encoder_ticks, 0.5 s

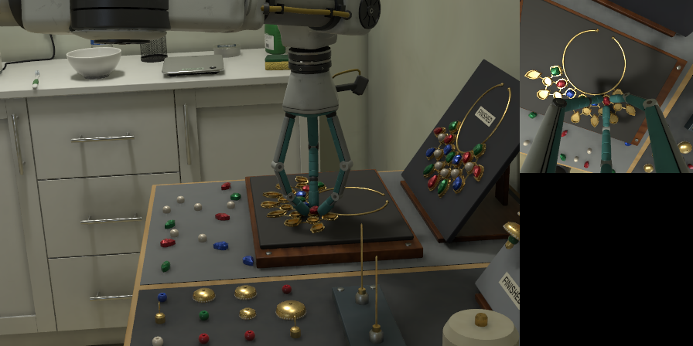R joints 98 23 -103 74 -84 79 -36, 618 -40 39, 0 0 -100, -8 -100 0, 15, tips 0 -14 199, 12 7 200, -12 7 200. Torso joints 293. Base. Camera 569 -1212 489, -2 95 -32, 100 1 -4
3162,2314,876,2884,1091,2952,1637,15,0,-14,199,12,7,200,-12,7,200,293,0,0,2048

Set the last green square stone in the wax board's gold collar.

3186,2293,888,2936,1101,2970,1759,19,0,-15,199,14,8,200,-13,7,200,293,0,0,2048
